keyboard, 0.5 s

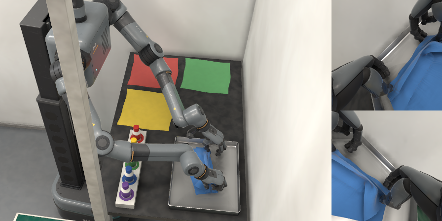R 230 1467 920, 1 100 0, 100 -1 8, 27, tips 17 25 124, 26 70 125, 6 67 124, -13 40 66. L 245 1468 1106, -1 100 0, -96 -1 27, 26, tips 16 -28 123, 26 -70 124, 6 -71 124, -13 -40 65. Base. Camera 1492, 2 74 68, 100 -2 0

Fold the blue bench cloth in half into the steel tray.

R> d4 r1 z5 thumb 0 2 0 index 1 -1 0 middle 0 -1 0 ring 0 0 2 L> d4 z12 thumb 0 3 0
